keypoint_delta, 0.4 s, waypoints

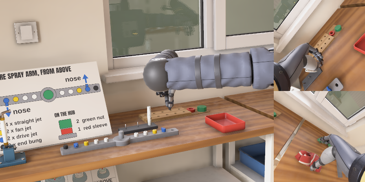R 660 263 1505, 0 100 0, -18 0 98, 96, tips 15 -12 123, 21 106 124, 4 106 125, -13 107 122, -28 104 102. L 107 423 1447, -1 100 0, 5 0 -100, 6, tips 15 -37 124, 23 -57 125, 6 -59 125, -10 -43 56, -22 -41 51. Base. Camera 1314, -1 24 97, 100 6 0

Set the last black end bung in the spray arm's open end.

R500500500 L494504436493501506506501493t503483494i499509497m499508496r500500500l501501501 B500500500
